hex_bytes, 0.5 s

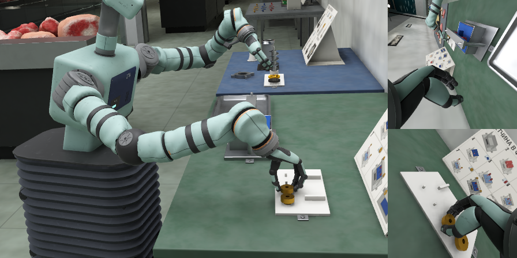R 189 533 1133, 0 100 0, 99 0 12, 25, tips 13 20 104, 20 56 105, 5 59 106. L 229 359 1737, 62 79 1, -3 0 100, 22, tips 13 -22 105, 20 -56 105, 6 -57 106. Base. Camera 558, -2 31 95, 100 6 0

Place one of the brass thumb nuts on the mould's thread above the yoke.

8A480C63E800800800E0280080080080080080080280E7FB800800800800800800B9C800800800800800800800800800800800800
